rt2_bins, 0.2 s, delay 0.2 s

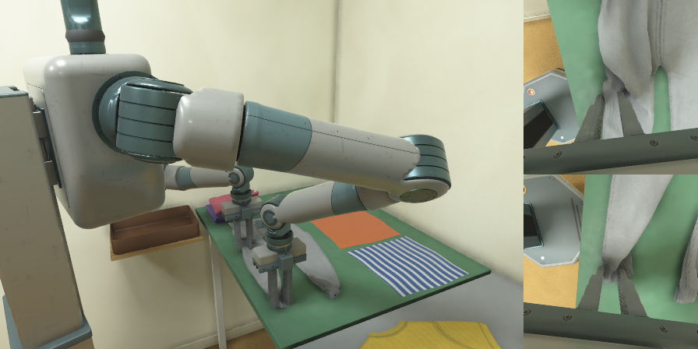R 375 -159 794, 0 0 -100, 96 -27 0, 25. L 467 128 794, 0 -1 -100, 96 -27 0, 25. Base. Camera -128 -736 1414, 58 74 -33, 78 -63 -3

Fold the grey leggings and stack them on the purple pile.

0 130 128 128 128 128 128 216 129 127 128 128 128 128 217 128 128 128
